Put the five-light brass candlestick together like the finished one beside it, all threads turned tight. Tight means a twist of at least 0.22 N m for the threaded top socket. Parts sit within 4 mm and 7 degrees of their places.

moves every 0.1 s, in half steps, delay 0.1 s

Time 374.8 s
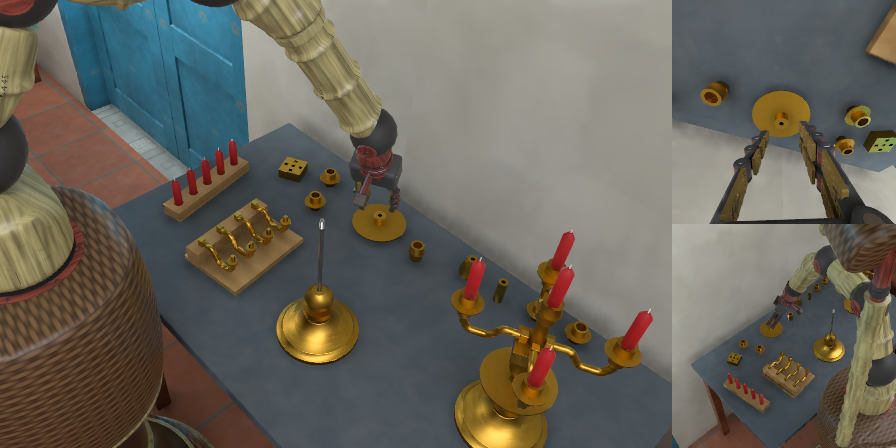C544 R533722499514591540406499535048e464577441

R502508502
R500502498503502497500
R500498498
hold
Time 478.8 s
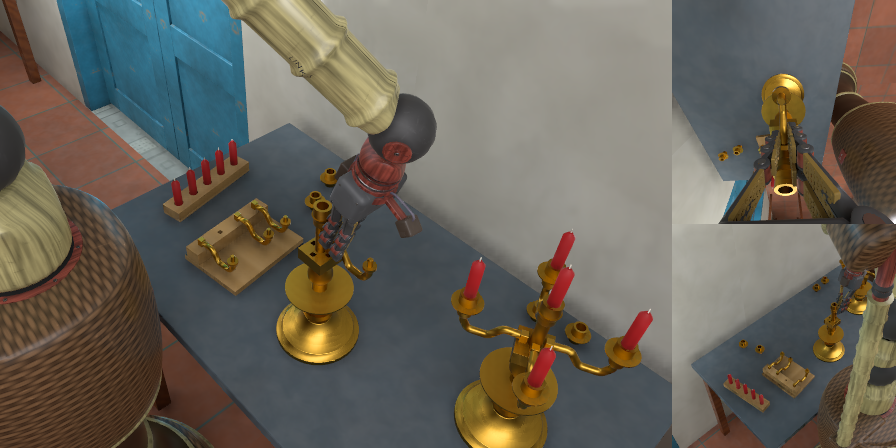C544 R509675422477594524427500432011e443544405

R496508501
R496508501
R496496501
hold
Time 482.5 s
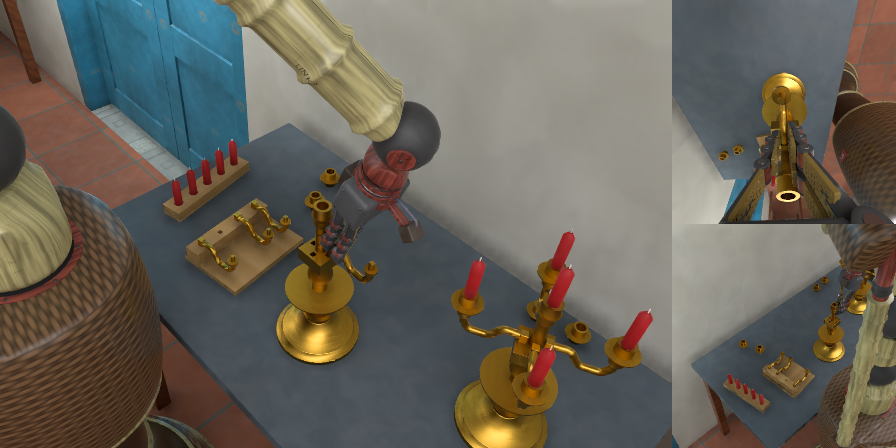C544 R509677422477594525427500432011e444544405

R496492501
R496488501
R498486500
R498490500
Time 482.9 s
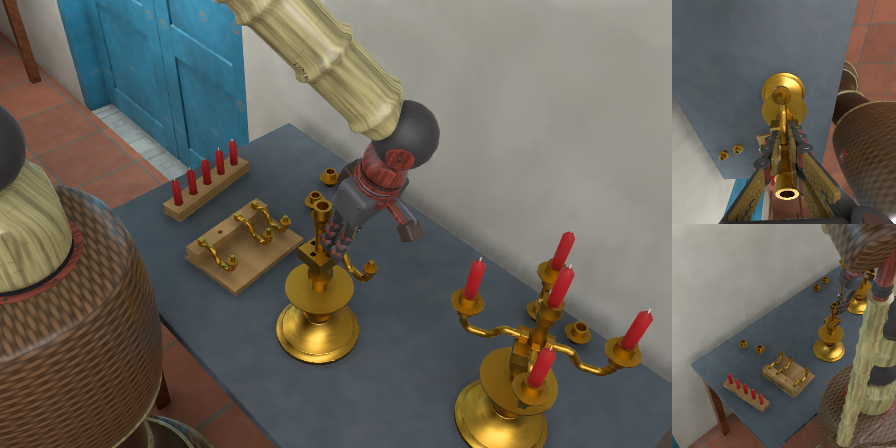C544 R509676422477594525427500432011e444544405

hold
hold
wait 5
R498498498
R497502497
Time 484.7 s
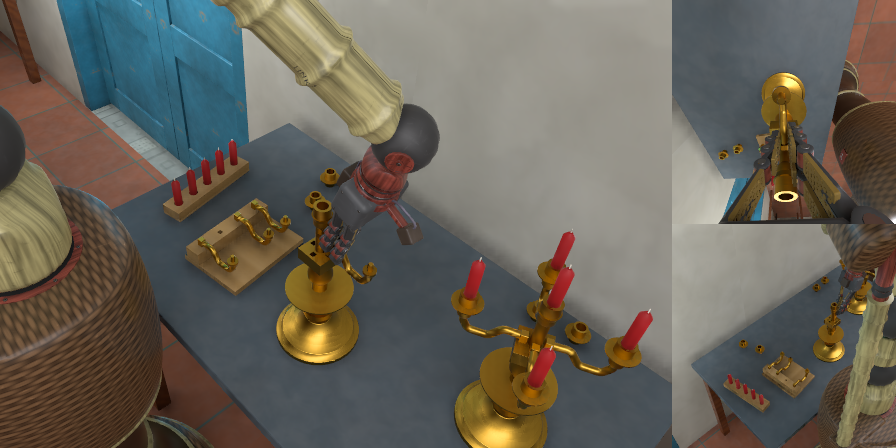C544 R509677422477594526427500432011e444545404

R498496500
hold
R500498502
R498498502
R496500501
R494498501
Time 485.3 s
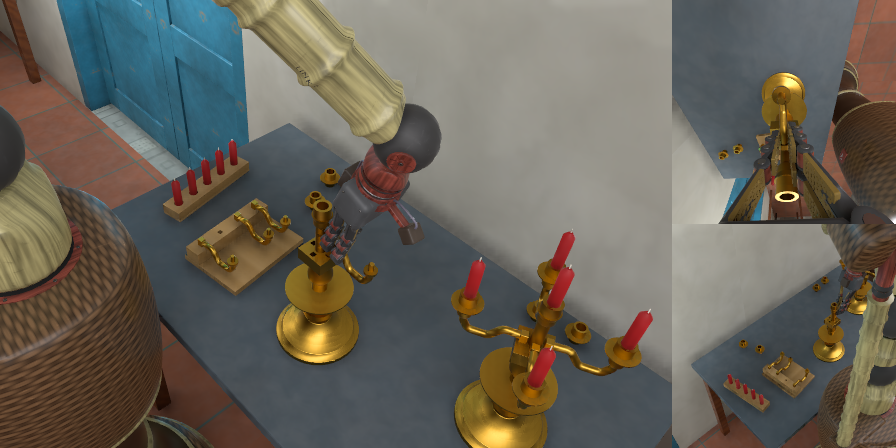C544 R509677422476594526427500432011e445545405

R494498499
hold
R495500497
R497498497
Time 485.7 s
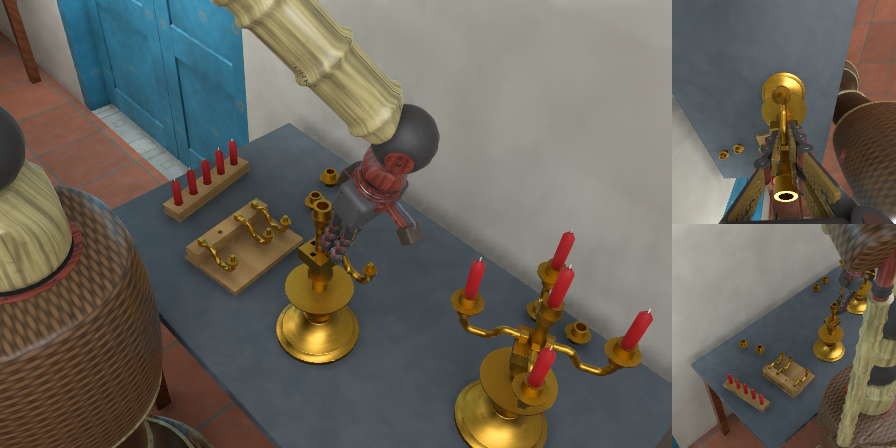C544 R509677422477594526427501432011e444545404

hold
R500498500
R500498502
R498496502
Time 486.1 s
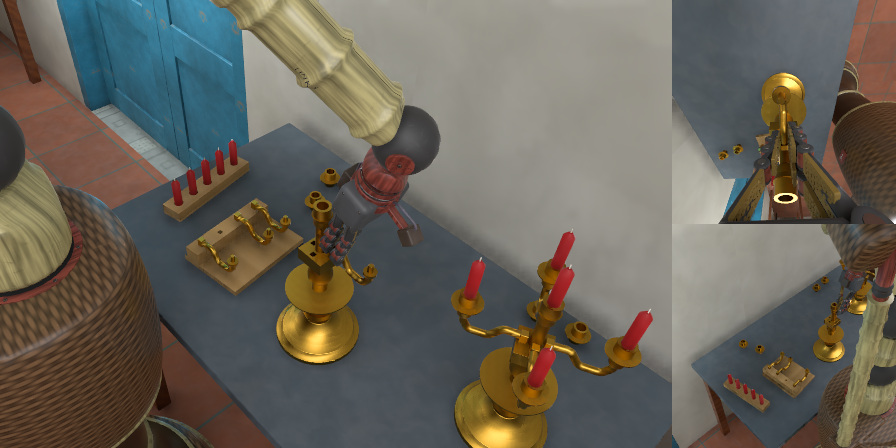C544 R509677422476594526427500432011e445545404

R497496505
hold
R495498503
hold
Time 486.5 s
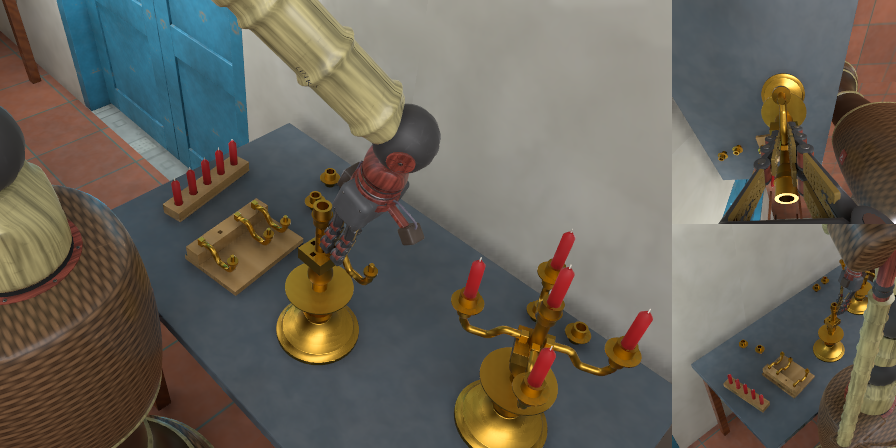C544 R509677422477594525427500432011e445545405

hold
R495500503
R495504503
R495508503
R495508503
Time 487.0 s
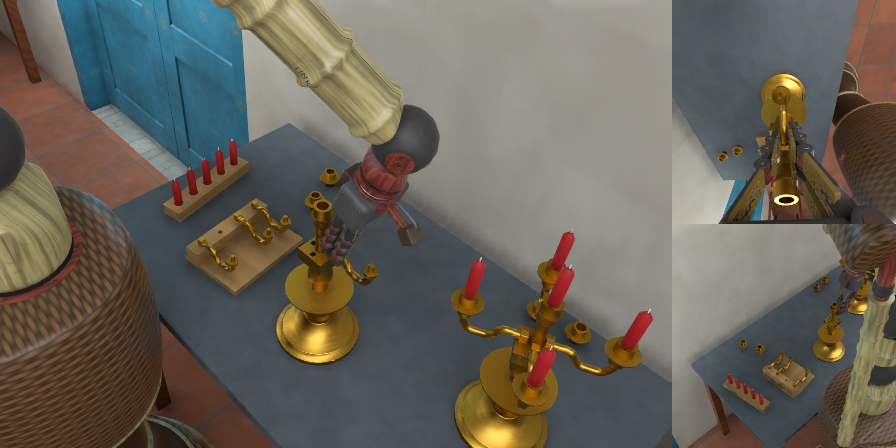C544 R509678422477594525427500432011e445545405

R495508503
R495510503
R495510503
R495510503500500502500
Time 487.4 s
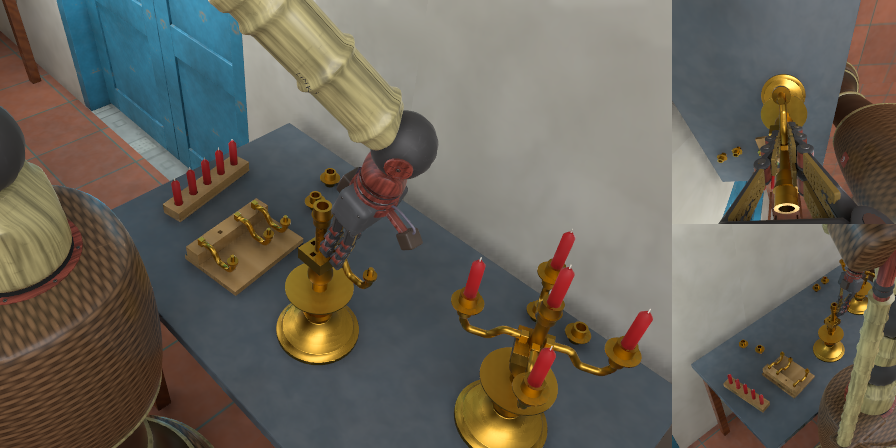C544 R509680422477594525427500432011e446546405

R495508503
hold
R495500503
R497496503
hold
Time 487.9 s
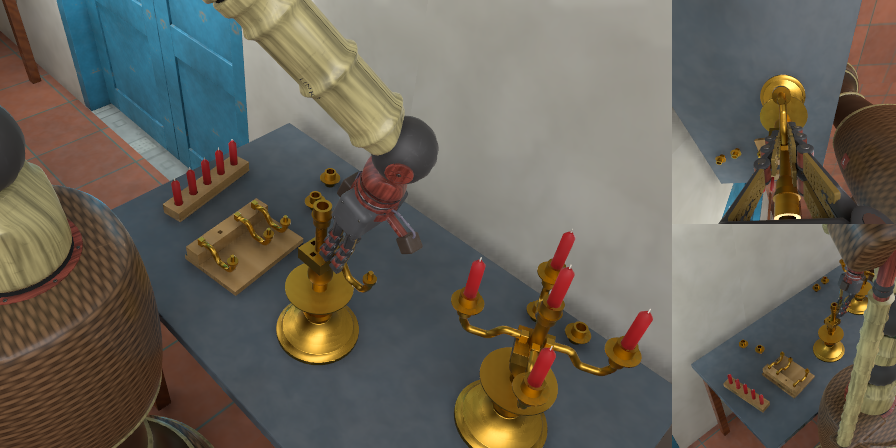C544 R509682422476594524427499432011e447547405

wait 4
R498496500500500500500
hold
hold
hold
R498496498500500500500
hold
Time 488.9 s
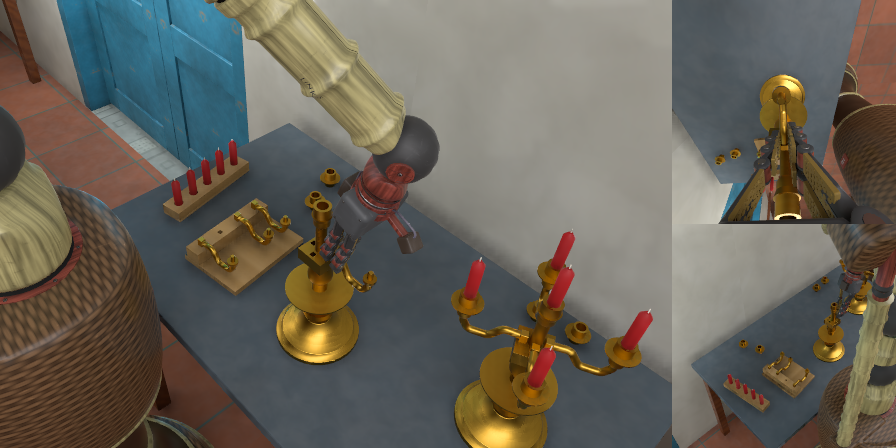C544 R509682422476594524427499431011e447547405

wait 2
R496496501500500500514
R497496503502500500500
R495496503
hold
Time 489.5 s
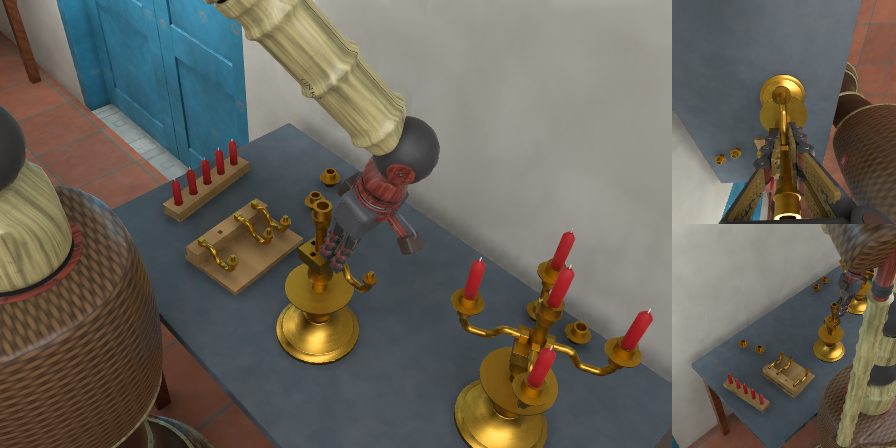C544 R509681422476594525427499432016e447547405

hold
hold
hold
hold
R505476493
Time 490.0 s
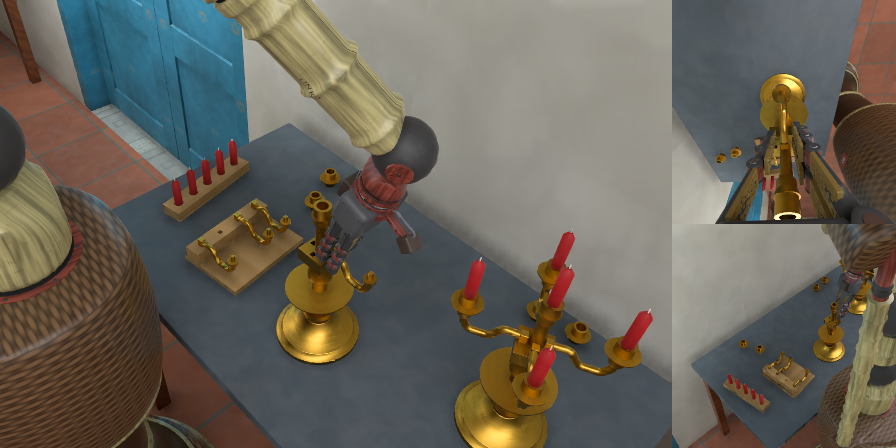C544 R509681422476594525427499431025e447547405

R509450486500500500503
R501424487
R487410497500498498500
R471402509500496498500
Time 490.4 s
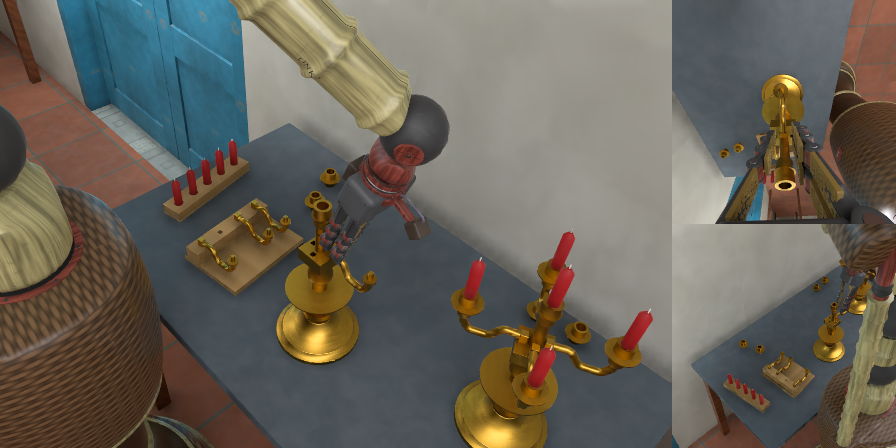C544 R509667420476594525427500431027e440540404

R459406519
R447430539498496500500
R439460557498494500500
R438498571500494502500
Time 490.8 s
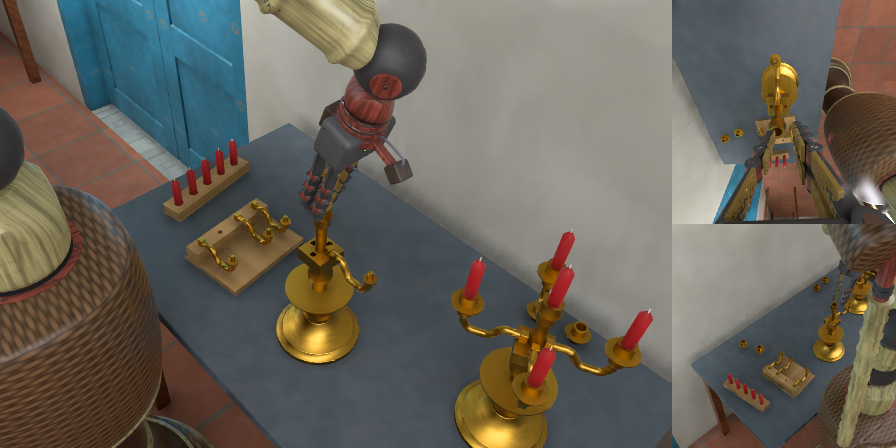C544 R499653428477595523430500429028e426532407

R441528575
R447548574502498502500
R450554571502496502500
R452558568
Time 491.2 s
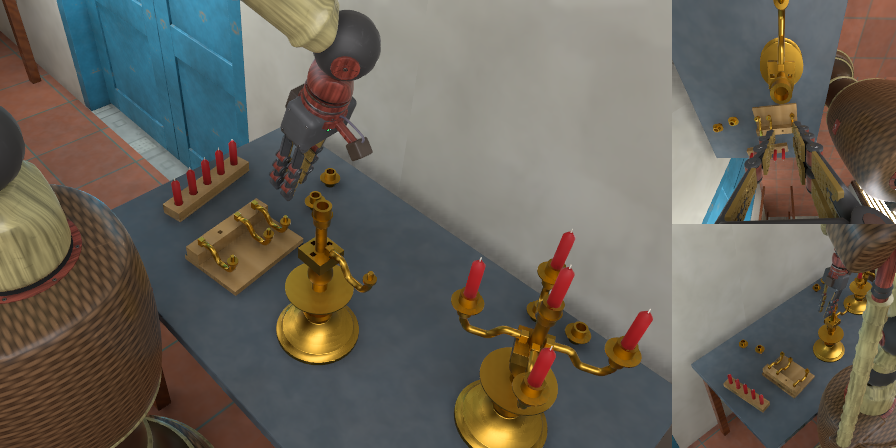C544 R488661444476594523432500427028e423533411

R452562568
R454564568502498500500
R456564567
R458566567502498502500
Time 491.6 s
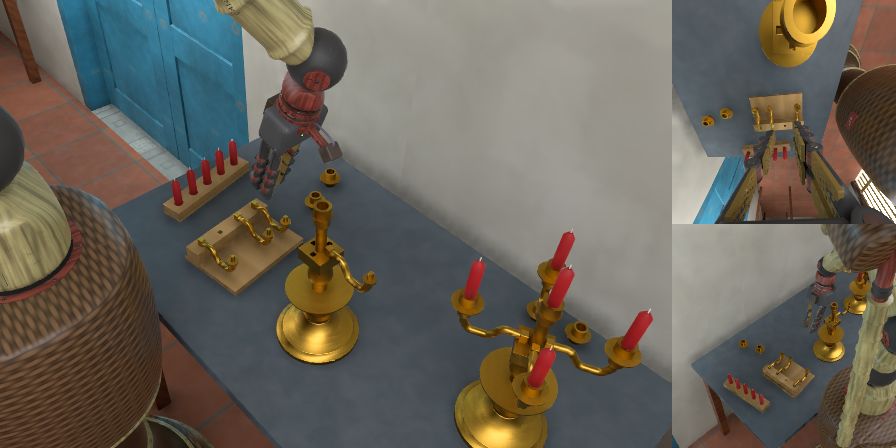C544 R479675459475594522433500426028e426537418

R457566565502498502500
R459568565502498502500
R461570564504498501500
R463570564504498501500
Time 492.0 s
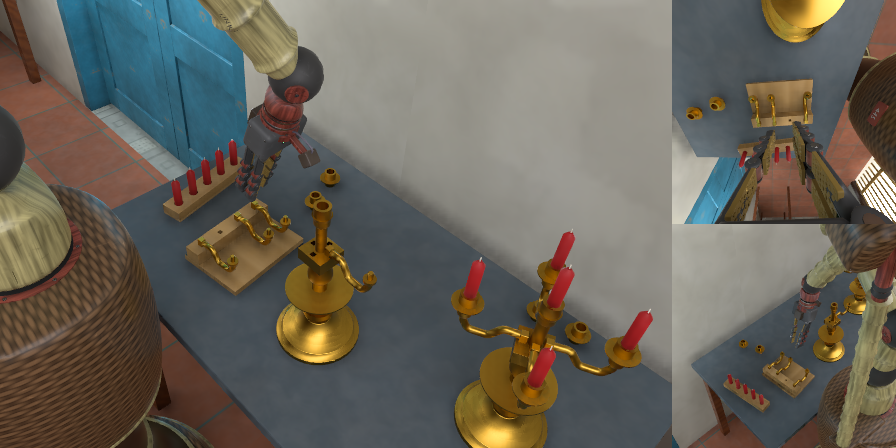C544 R470690474473594523434499425028e431544427

R465570561504498501500
R468570558504498501500
R470568550502498502500
R480554531
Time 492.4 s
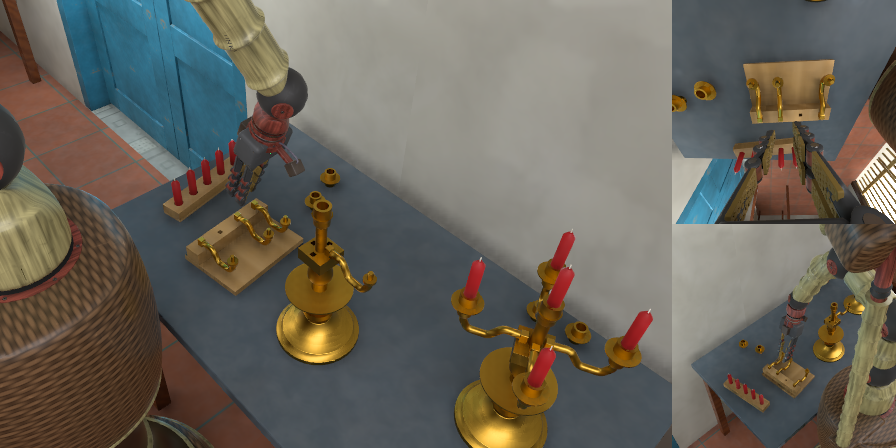C544 R463706487471593523436499423028e436554437

R490538512504500499500
R498522500
R498510498
R500502500
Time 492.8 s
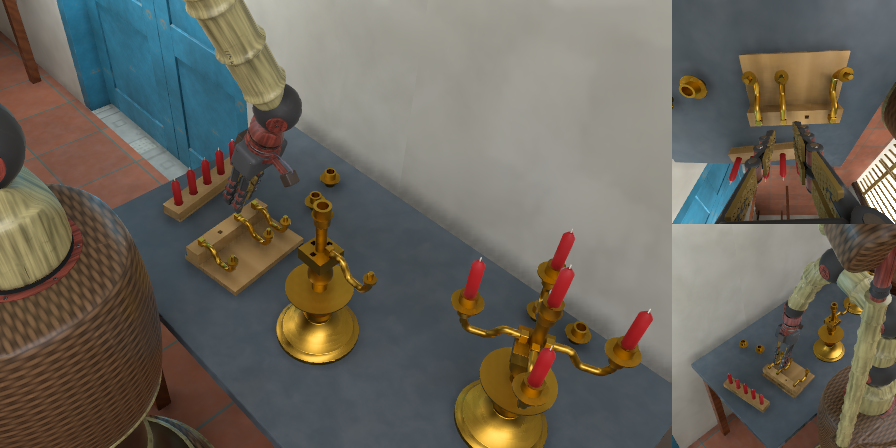C544 R462712489471593524436500423028e438558439

R500502500500500500500
R500500498
hold
hold
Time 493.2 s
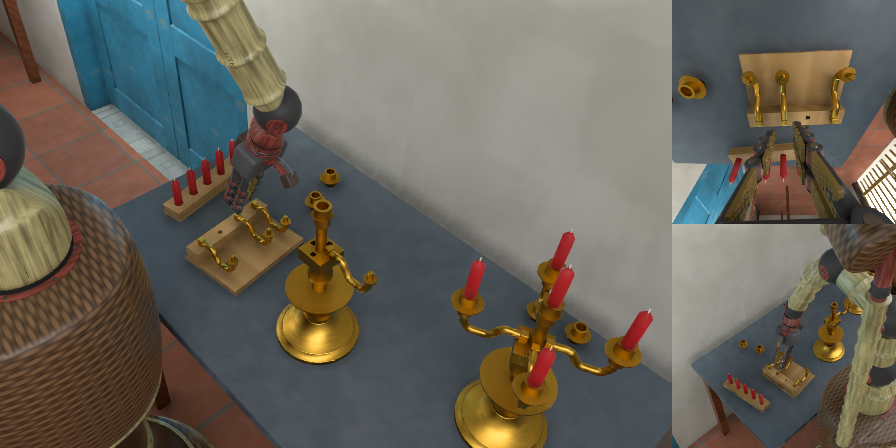C544 R462713489471593524436500423028e438559440

hold
hold
R503496495
hold
hold
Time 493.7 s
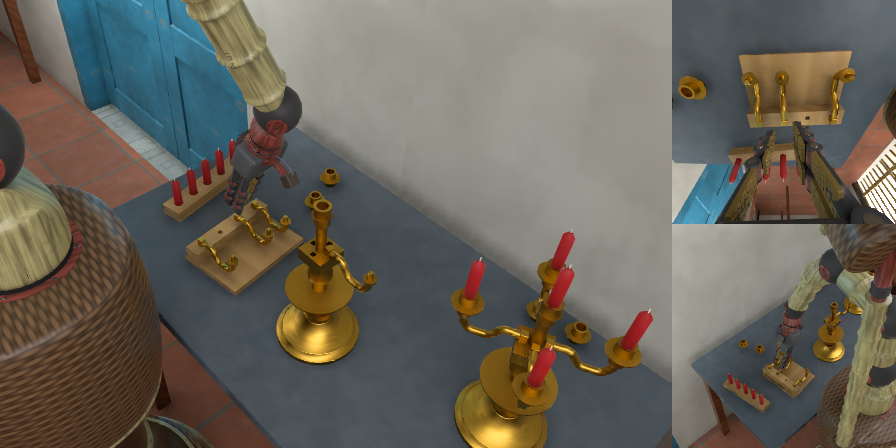C544 R463712489471593524436500423028e439559440

hold
R501516496
R503536493
R501544494
